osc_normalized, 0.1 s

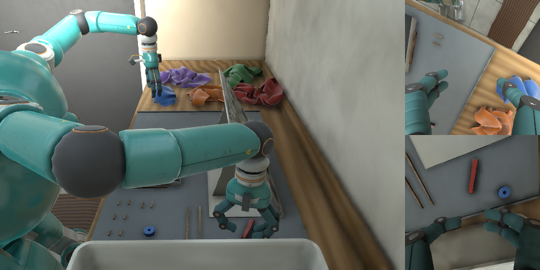R 501 -434 69, -1 0 -100, 84 -55 -1, 35, tips 0 -27 129, 12 26 130, -12 25 130. L 460 322 134, 0 -1 -100, -5 100 -1, 90, tips 0 54 146, 12 -52 147, -12 -53 147. Base. Camera 244 -899 606, 29 83 -49, 94 -33 0

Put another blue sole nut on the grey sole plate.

[0.114, -0.017, -0.004, 0.000, 0.000, 0.000, 0.45, 0.000, 0.000, 0.000, 0.000, 0.000, 0.000, 0.000, 0.000, 0.000, 0.000, 0.000, 0.000, 0.000, 0.000, 0.000, -0.43, 0.000, 0.000, 0.000, 0.000, 0.000, 0.000, 0.000, 0.000, 0.000, 0.000, 0.000, 0.000]
